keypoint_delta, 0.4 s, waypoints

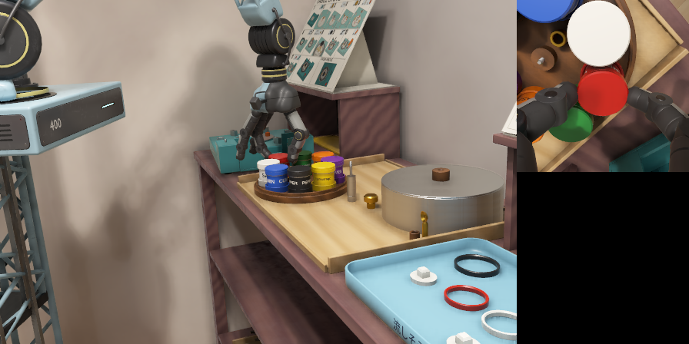R 28 316 1339, 0 100 0, -82 0 57, 47, tips 0 -36 175, 30 96 176, 0 33 177, -30 99 174. Camera 402, -2 26 97, 100 7 0

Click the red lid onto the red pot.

R500515499487499509511499492t500523493i500499500m500467489r500496502
